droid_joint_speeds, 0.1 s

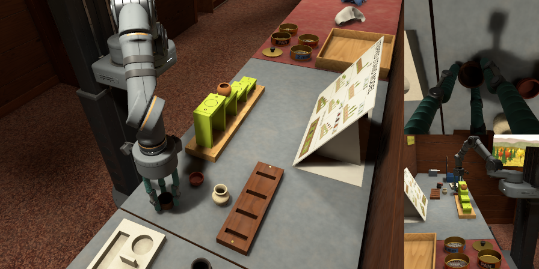R joints 18 36 47 91 -13 50 -112, 455 -383 28, -1 0 -100, -71 70 1, 44. Torso joints 725. Base. Camera 827 -753 684, -41 64 -65, 87 49 -7

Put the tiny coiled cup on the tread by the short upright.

[0.06, -0.13, -0.40, 0.00, -0.14, 0.49, -0.16, 0.68, 0.000, 0.000, 0.000, 0.00]
